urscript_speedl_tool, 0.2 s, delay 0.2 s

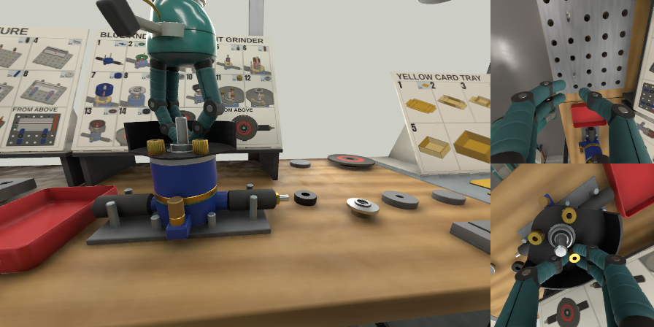R -81 28 256, -4 99 12, -92 -9 39, 5, tips 0 -12 144, 12 9 146, -12 12 148. L -479 -46 132, 0 100 0, 7 0 100, 19, tips 0 19 145, 12 -18 146, -12 -18 147. Base. Head -6 16. Camera 149, 0 27 96, 100 0 0

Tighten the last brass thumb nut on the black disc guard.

speedl(in_tool([-0.002, 0.005, -0.038, 0.00, 0.00, 0.00]), a=5) # right
rq_move(228) # right
set_thumb([0.000, -0.012, 0.000]) # right
set_index([0.000, 0.007, -0.001]) # right
set_middle([0.000, 0.008, 0.000]) # right
speedl(in_tool([0.000, 0.000, 0.000, 0.00, 0.00, 0.00]), a=5) # left
rq_move(216) # left
set_thumb([0.000, 0.000, 0.000]) # left
set_index([0.000, 0.000, 0.000]) # left
set_middle([0.000, 0.000, 0.000]) # left
set_base([0.000, 0.000, 0.00])
set_head([0.00, 0.00])
